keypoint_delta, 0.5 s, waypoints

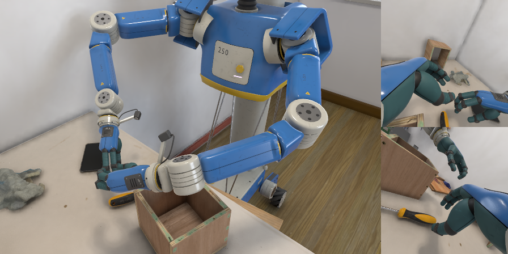R -224 625 623, 10 92 -37, 0 -37 -93, 49, tips 15 15 124, 24 79 125, 7 79 125. L -195 525 524, -50 47 73, 82 0 57, 29, tips 15 -24 124, 24 -69 125, 6 -69 126. Base. Camera 1443, 0 59 81, 100 0 0

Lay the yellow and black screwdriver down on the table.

R499531431508493588561529580t500500500i500500500 L501500499496501498503501503t500500500i500500500m500500500 B500500500
